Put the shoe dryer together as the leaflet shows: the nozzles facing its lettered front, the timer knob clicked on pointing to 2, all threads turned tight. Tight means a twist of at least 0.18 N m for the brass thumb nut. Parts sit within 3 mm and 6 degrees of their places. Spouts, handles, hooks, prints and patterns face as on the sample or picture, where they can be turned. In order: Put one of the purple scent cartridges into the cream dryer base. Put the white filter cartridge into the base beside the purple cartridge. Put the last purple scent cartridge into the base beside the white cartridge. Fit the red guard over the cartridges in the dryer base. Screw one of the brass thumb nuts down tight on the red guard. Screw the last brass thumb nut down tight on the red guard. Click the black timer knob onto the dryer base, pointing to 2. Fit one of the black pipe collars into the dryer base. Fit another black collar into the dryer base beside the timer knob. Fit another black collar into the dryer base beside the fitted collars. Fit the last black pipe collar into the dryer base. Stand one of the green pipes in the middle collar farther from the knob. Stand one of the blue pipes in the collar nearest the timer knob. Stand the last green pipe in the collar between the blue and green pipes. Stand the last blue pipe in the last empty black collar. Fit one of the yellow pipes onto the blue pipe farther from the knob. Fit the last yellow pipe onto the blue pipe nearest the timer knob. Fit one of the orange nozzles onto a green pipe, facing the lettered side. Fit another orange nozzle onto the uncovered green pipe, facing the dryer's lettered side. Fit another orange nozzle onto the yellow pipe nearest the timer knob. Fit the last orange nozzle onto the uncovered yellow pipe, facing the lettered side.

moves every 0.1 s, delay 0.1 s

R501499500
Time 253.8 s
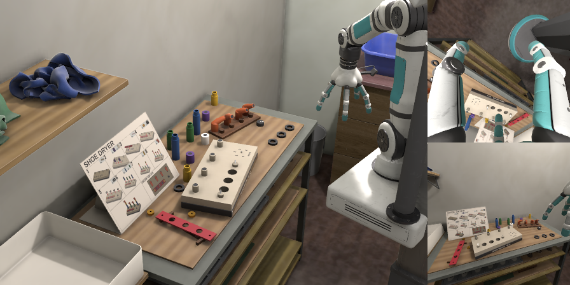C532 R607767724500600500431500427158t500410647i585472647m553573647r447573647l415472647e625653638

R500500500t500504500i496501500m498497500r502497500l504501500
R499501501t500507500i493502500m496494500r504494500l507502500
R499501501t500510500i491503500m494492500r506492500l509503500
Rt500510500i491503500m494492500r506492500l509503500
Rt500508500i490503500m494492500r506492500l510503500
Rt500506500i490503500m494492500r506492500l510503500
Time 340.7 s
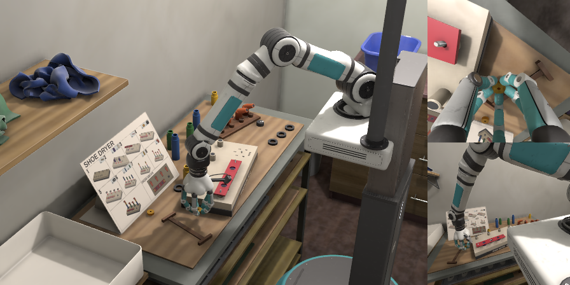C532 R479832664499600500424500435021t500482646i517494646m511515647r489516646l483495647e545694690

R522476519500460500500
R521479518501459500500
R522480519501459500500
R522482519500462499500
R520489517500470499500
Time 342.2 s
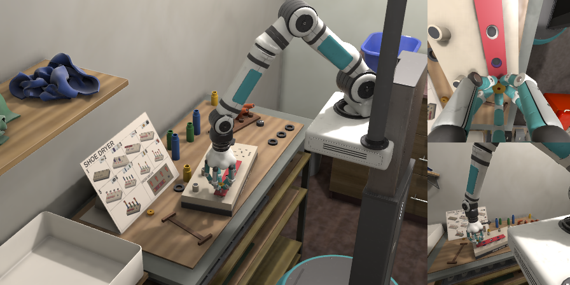C532 R498820680500600500520500402021t500482646i517494646m511515647r489515646l484495647e557677699

hold
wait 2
R501500500
R501502500
R501504500
R501504501
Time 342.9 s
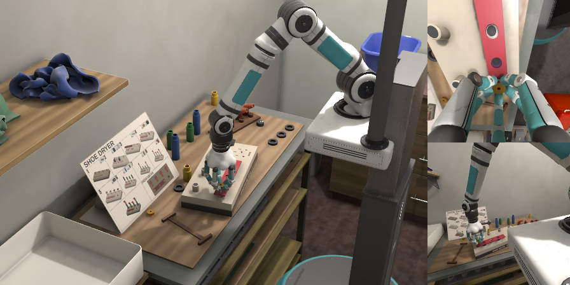C532 R498821680500600500520500402021t500482646i517495646m511515646r489515646l484494647e557677698

R501503501
R501503501
R502503500
R502503500
hold
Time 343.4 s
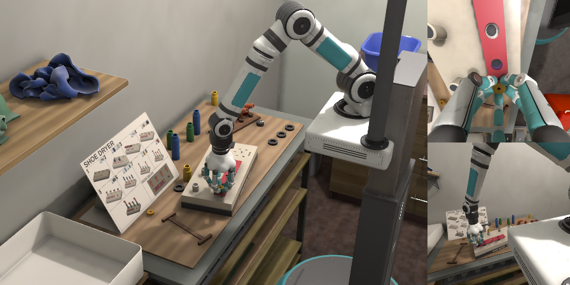C532 R498824680500600500520500402021t500482646i517495646m511515646r489515646l484494647e555678698

Ri487505493m494488494r507489494l514506492
hold
hold
R501499500499507500500
R501499500499517500500m493487492r507488493
R501499500500532500500
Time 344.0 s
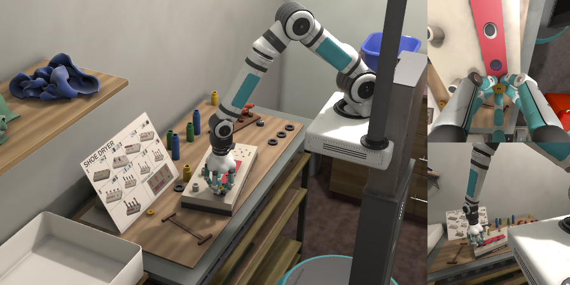C532 R498824680500600500515500401021t500482646i517494646m511515647r489515646l484495647e555679698

R501499500500544500500
R501499500500549501500m492489493l515503492
R501499501500551501500
R501499500500551500500
R501499500500551500500i488508492m491489493l515503492
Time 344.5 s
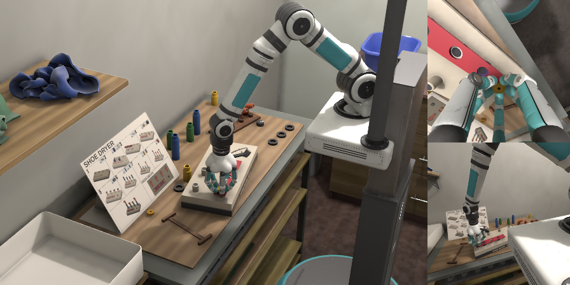C532 R498824680499600500440500420021t500482646i517493647m512514646r490516646l484496647e555679698

R501499500500551500500
R501499500500551500500
R501499501500551500500
R500499501500550501500
R500499501500550501500
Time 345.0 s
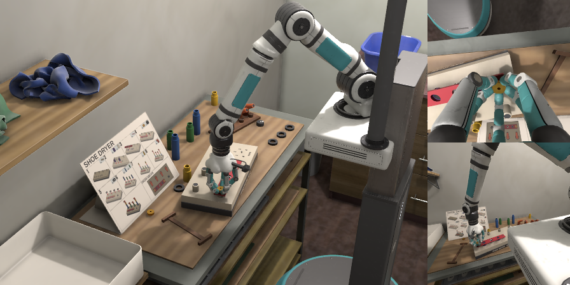C532 R498825680500600501400500505021t500482646i517494646m511515647r489515646l484495647e555679698

R501499501500551500500
R500499501500551500500
R500499501500551501500
R501499501500551501500
R501499501500550500500
